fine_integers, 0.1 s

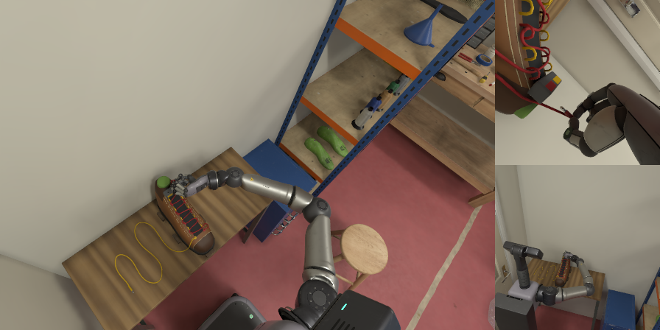R 619 -107 253, 93 36 -9, -36 93 2, 0, tips 15 33 90, 16 46 91, 5 38 54, -8 35 48. Base. Camera 251 88 1043, 27 -46 -84, -68 -71 17
61879,-10722,25343,-2922,16416,2994,0,1487,3268,8992,1563,4600,9126,525,3772,5380,-819,3497,4824,0,0,0

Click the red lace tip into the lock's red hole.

61935,-10605,24235,-2897,16378,3067,0,1543,3516,8869,1650,4396,8970,525,3774,5372,-817,3451,4872,-4,-18,0
